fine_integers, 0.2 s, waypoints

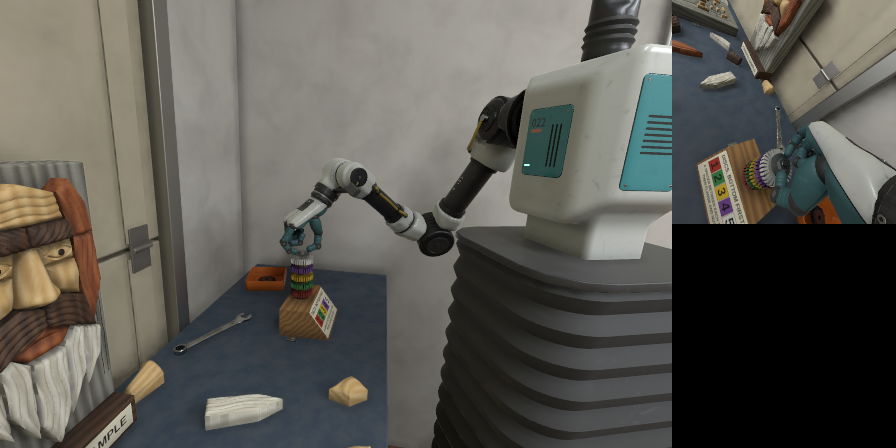R 444 -287 1018, 0 -2 -100, 94 33 -1, 12, tips 17 28 106, 17 66 108, 6 44 74, -10 40 65, -22 39 59. Base. Camera 494 480 1275, -17 -96 -23, -99 16 4
44365,-28742,101789,18153,25496,-267,1210,1708,2794,10622,1725,6646,10806,612,4362,7356,-956,4016,6548,-2154,3946,5893,0,0,0

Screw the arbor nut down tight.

44480,-28730,101857,11815,28949,-199,1209,1704,2810,10620,1722,6633,10802,610,4377,7368,-956,4019,6644,-2131,3940,5845,-1,13,2
